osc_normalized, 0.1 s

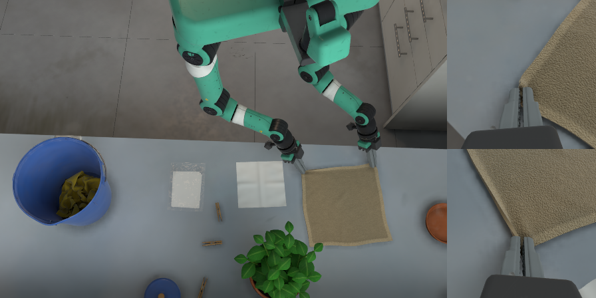R 262 112 16, 44 38 -81, 73 -68 8, 3. L 307 381 16, 54 22 -81, 47 -88 7, 3. Base. Camera 644 -316 1491, -34 10 -93, 26 97 1

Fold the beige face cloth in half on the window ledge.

[0.000, 0.000, 0.004, 0.000, 0.000, 0.000, 0.87, -0.002, 0.000, 0.004, 0.000, 0.000, 0.000, 0.87, 0.000, 0.000, 0.000]
